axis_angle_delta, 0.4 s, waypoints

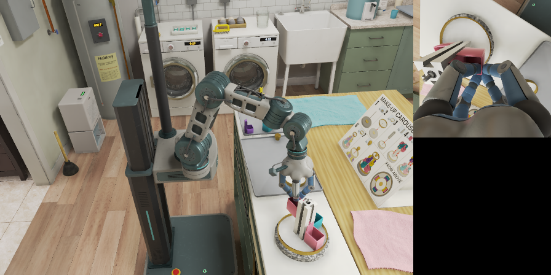R 430 -363 147, 7 -12 -99, 32 94 -10, 3, tips 0 -13 158, 12 0 157, 0 9 157, -11 0 158. Base. Camera 147 -1126 961, -1 81 -59, 100 -3 -5

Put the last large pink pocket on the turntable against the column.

position: 3.1 -0.2 -3.8; rotation: -0.01 0.00 -1.00 24.9; gripper: 0.0; thumb: 0.0 1.1 -0.5; index: -2.1 -0.3 -1.3; middle: 0.0 -1.7 -1.1; ring: 2.1 -0.3 -1.3
